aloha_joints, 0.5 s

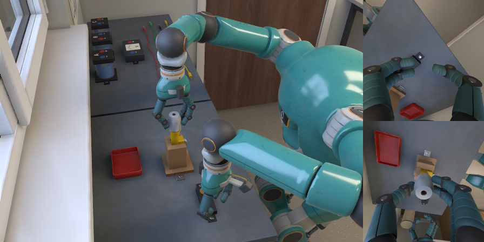R joints 144 28 -72 63 106 -105 -131, 527 76 173, 0 0 -100, -93 -36 0, 31, tips 0 -25 146, 12 24 147, -12 23 147. L joints 146 97 -100 116 -69 88 97, 457 303 77, -2 -2 -100, 65 76 -3, 31, tips 0 25 130, 12 -23 131, -12 -24 131. Torso joints 275. Base. Camera 598 830 779, -9 -77 -63, -99 13 -2
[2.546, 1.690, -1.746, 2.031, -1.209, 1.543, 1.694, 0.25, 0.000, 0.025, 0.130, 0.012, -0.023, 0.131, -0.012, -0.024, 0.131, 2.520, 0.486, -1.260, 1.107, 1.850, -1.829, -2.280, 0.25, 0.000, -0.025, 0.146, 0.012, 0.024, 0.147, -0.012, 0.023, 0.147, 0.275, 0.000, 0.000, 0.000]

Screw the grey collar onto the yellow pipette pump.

[2.548, 1.691, -1.745, 2.032, -1.209, 1.545, 1.694, 0.25, 0.000, 0.025, 0.130, 0.012, -0.023, 0.131, -0.012, -0.024, 0.131, 2.573, 0.507, -1.365, 1.113, 1.938, -1.774, -1.321, 0.11, 0.000, -0.002, 0.137, 0.012, 0.007, 0.141, -0.012, 0.007, 0.141, 0.275, 0.000, 0.000, 0.000]
